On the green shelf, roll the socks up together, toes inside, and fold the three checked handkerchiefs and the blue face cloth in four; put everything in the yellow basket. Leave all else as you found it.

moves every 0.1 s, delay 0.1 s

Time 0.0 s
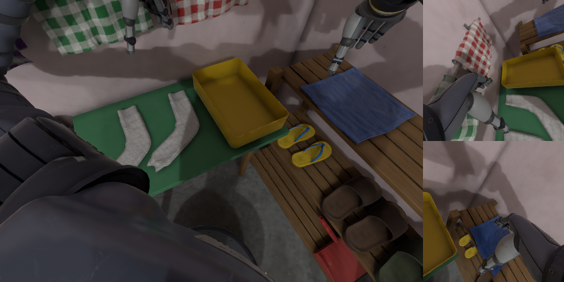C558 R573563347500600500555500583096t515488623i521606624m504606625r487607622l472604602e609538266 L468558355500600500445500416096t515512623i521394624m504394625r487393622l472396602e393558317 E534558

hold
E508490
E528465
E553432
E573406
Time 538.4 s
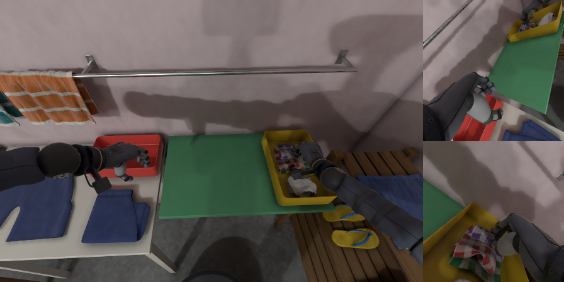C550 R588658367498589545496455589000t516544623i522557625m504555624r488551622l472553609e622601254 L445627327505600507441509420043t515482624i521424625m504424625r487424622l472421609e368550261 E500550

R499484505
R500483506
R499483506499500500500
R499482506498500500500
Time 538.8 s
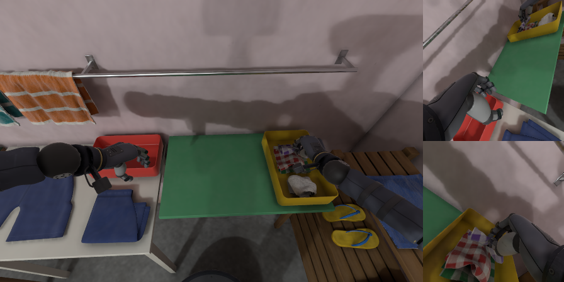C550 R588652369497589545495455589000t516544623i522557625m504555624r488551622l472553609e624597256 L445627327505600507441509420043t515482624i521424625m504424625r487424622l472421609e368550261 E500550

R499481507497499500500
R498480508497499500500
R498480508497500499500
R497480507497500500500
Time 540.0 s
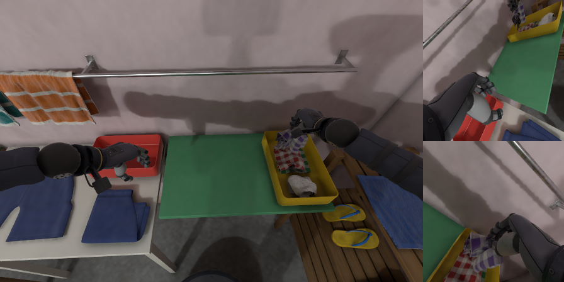C550 R577625372499595530494470595000t516544623i522557625m504555624r488551622l472553609e628582269 L445627327505600507441509420043t515482624i521424625m504424625r487424622l472421609e368550261 E500550

R474490487496500500500
R472495484496500500500
R471499483496500500500
R470500482496500500500
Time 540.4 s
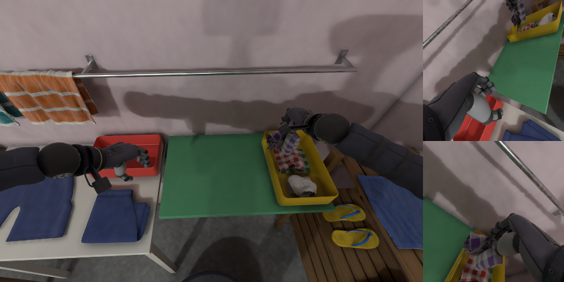C550 R565621365499597525494475597000t516544623i522557625m504555624r488551622l472553609e626582273 L445627327505600507441509420043t515482624i521424625m504424625r487424622l472421609e368550261 E500550

R470500482496500500500
R470501482496500500500
R470501482496499500500
R470501482496500500500
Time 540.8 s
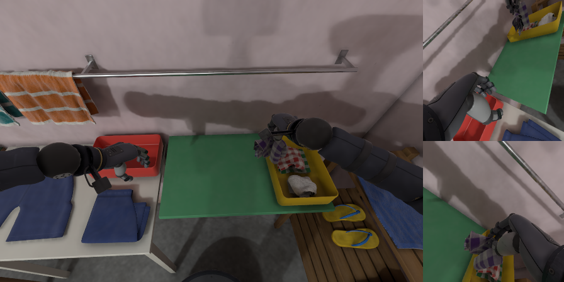C550 R552621357499598519494481598000t516544623i522557625m504555624r488551622l472553609e621587278 L445627327505600507441509420043t515482624i521424625m504424625r487424622l472421609e368550261 E500550

R470501482496500500500e483508515
R471502482496500500500
R472504483496500499500
R472505484496500499500
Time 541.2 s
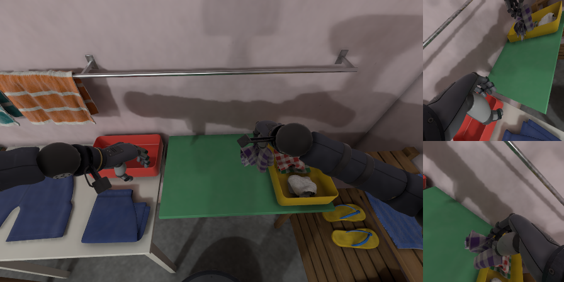C550 R539622348499599513494487599000t516544623i522557625m504555624r488551622l472553609e614591283 L445627327505600507441508420043t515482624i521424625m504424625r487424622l472421609e368550261 E500550

R473507486496500500500
R475509486496500500500
R476511486496500500500
R476511487496500500500
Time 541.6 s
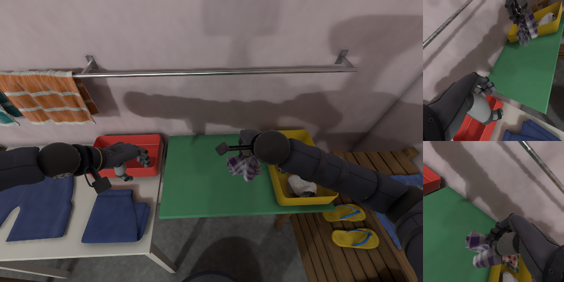C550 R527625341500600507494493600000t516544622i522557625m504555624r488551622l472553609e604596288 L445627327505600507441509420043t515482624i521424625m504424625r487424622l472421609e368550261 E500550

R476511487496500500500e480508508
R476511487496500500500
R476511487496500500500
R477511487497499500500
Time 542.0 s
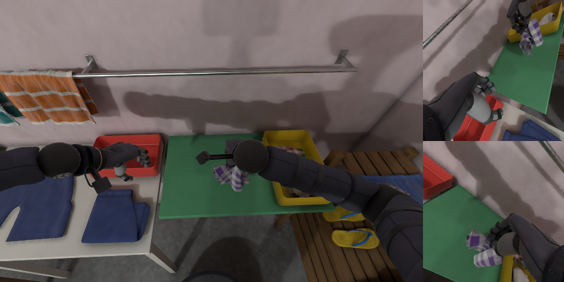C550 R516630335500600501494499600000t516544622i522557625m504555624r488551622l472553609e595601291 L445627327505600507441509420043t515482624i521424625m504424625r487424622l472421609e368550261 E500550

R481509490498500500500
R487506493498500500500
R493503496
hold
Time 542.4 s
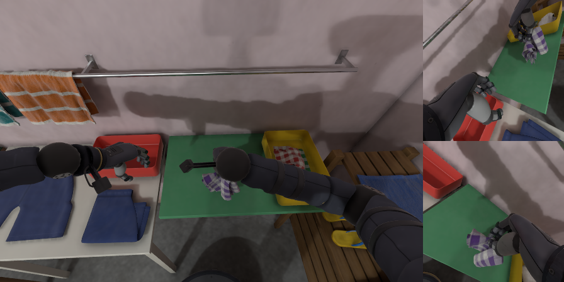C550 R508634330500600497494503600000t516544622i522557625m504555624r488551622l472553609e587604292 L445627327505600507441509420043t515482624i521424625m504424625r487424622l472421609e368550261 E500550

hold
hold
hold
hold
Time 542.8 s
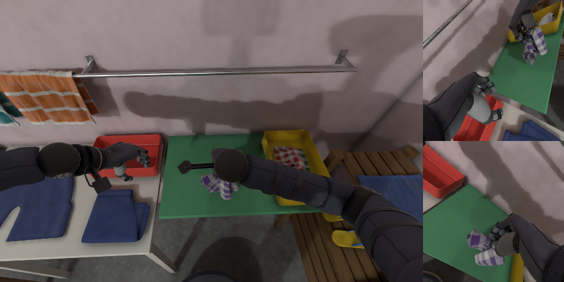C550 R507634330500600497493503600000t516544622i522557625m504555624r488551622l472553609e587605292 L445627327505600507441509420043t515482624i521424625m504424625r487424622l472421609e368550261 E500550

hold
hold
hold
hold
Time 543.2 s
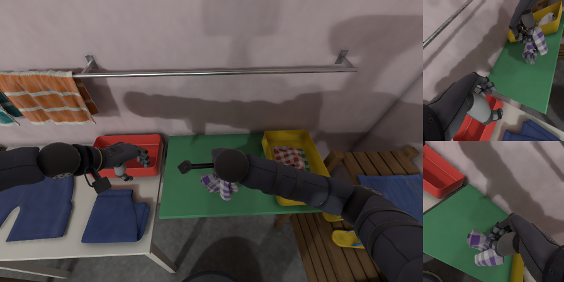C550 R507634330500600497493503600000t516544622i522557625m504555624r488551622l472553609e587605292 L445627327505600507441509420043t515482624i521424625m504424625r487424622l472421609e368550261 E500550

hold
hold
R500503501498500499500
R501508502497500499500
R501512504495501500500
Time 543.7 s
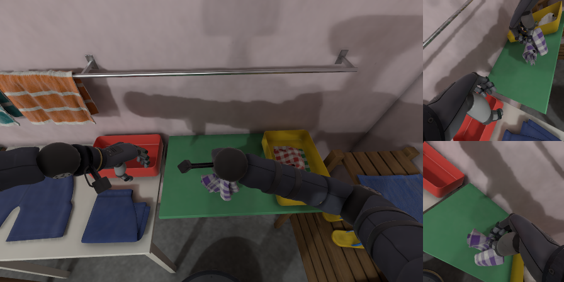C550 R507635330501600495494505600000t516544622i522557625m504555624r488551622l472553609e586605292 L445627327505600507441509420043t515482624i521424625m504424625r487424622l472421609e368550261 E500550

R501515506494501500500
R500516507494500500500
R500516508493500500500
R500515510493500499500
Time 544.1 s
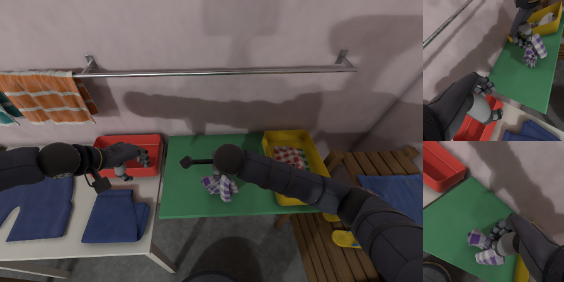C550 R508642333501599486494514599000t516544622i522557625m504555624r488551622l472553609e585605292 L445627327505600507441509420043t515482624i521424625m504424625r487424622l472421609e368550261 E500550

R499514511494500500500e495497505
R499513512494500500500
R500513512494500500500
R500513512494500500500
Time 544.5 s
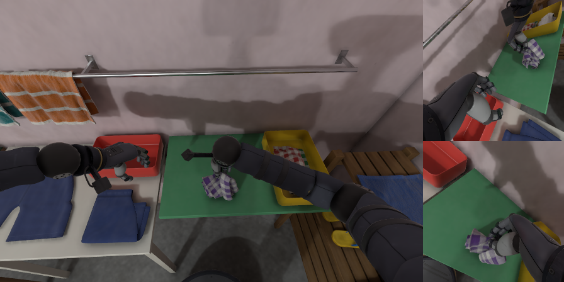C550 R507648337502597476494525597000t516544622i522557625m504555624r488551622l472553609e583605293 L445627327505600507441509420043t515482624i521424625m504424625r487424622l472421609e368550261 E500550

R499513513494500500500
R499513513494500499500
R499513513494500499500
R500513513494500500500
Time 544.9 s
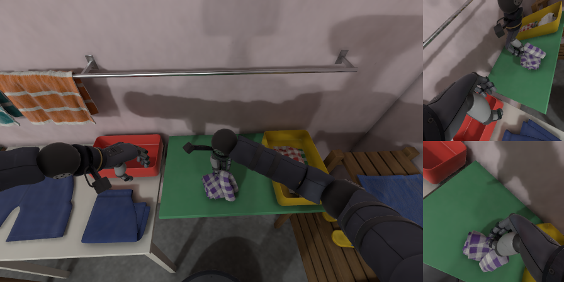C550 R507654343503594466494534594000t516544622i522557625m504555624r488551622l472553609e578604295 L445627327505600507441509420043t515482624i521424625m504424625r487424622l472421609e368550261 E500550

R500512514495500500500
R500512514495500500500
R499513513494500500500
R500512513494500500500
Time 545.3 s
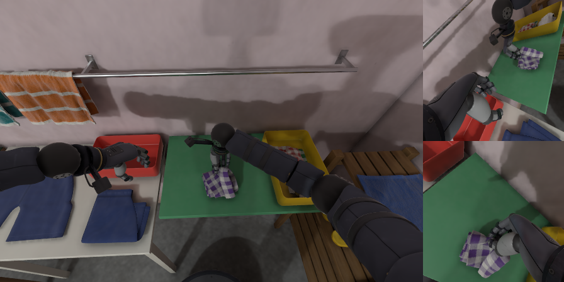C550 R507660349503591458495543590000t516544622i522557625m504555624r488551622l472553609e573603298 L445627327505600507441509420043t515482624i521424625m504424625r487424622l472421609e368550261 E500550

R499511514494500500500
R499511515495500499500
R499511516495500499500
R499509516495501500500
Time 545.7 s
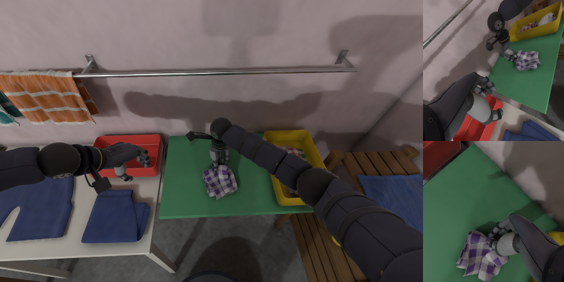C550 R506665355504586449495551586000t516544622i522557625m504555624r488551622l472553609e565601301 L445627327505600507441509420043t515482624i521424625m504424625r487424622l472421609e368550261 E500550

R500508516496501500500
R500506516
R500504516502500500500
R499503516504500500500e487489507
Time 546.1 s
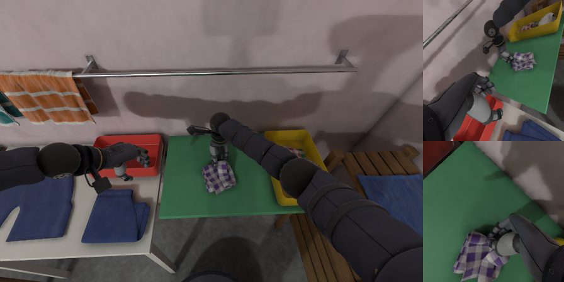C550 R506668362503583445495555583000t516544622i522557625m504555624r488551622l472553609e554596305 L445627327505600507441509420043t515482624i521424625m504424625r487424622l472421609e368550261 E500550

R499502516504500500500e488487507
R499501514503500500500e489488504
R500501510503500500500e493493503
hold
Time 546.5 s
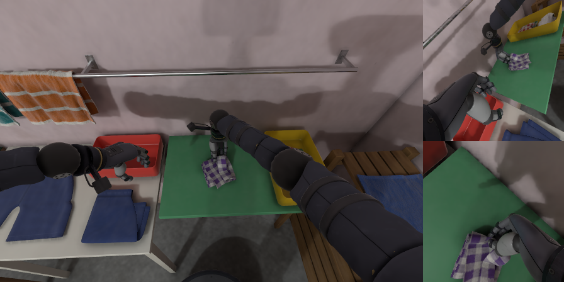C550 R505669368503586449495551586000t516544622i522557625m504555624r488551622l472553609e548591307 L445627327505600507441509420043t515482624i521424625m504424625r487424622l472421609e368550261 E500550

R501500501
hold
hold
R500500501502500500500t501509496i498491497
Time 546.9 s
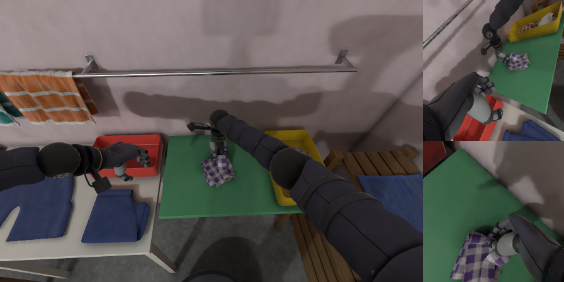C550 R506669369503587450495550586000t516544622i522557625m504555624r488551622l472553609e547590308 L445627327505600507441509420043t515482624i521424625m504424625r487424622l472421609e368550261 E500550

R500499502504500500500t501507497i498492497
R500499502506500500500t501504498i499494498m500499500r500502500l500502500
R500499502508500501500t500496501i500500499m500503501r499507500l499506500e520505499
R500499502508500501500t500490502i500504500m500506501r500508500l500507500
